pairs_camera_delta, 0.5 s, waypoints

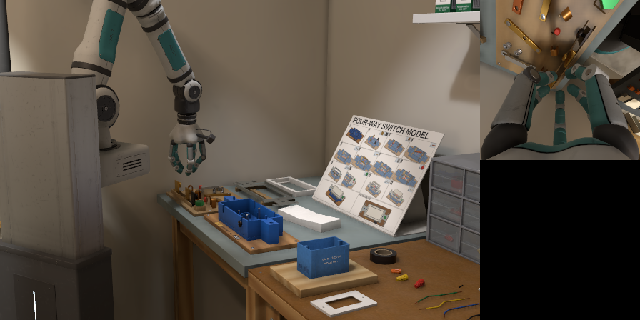R -169 24 1954, -4 94 34, -100 -5 1, 26, tips 0 -21 147, 26 -9 147, 12 17 146, -12 17 147, -26 -8 147. Base. Camera 521, -1 -98 -20

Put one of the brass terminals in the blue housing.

position x=-36 y=-7 z=+80 rotation rx=+2.6 ry=-23.5 rz=-7.3 grip=-1 thumb thumb_x=+0 thumb_y=-1 thumb_z=+0 index index_x=-6 index_y=+2 index_z=+0 middle middle_x=+0 middle_y=+0 middle_z=+1 ring ring_x=-1 ring_y=+0 ring_z=+0 little little_x=+6 little_y=+2 little_z=+0 | base forward=+0 left=+0 turn_left=+0.0
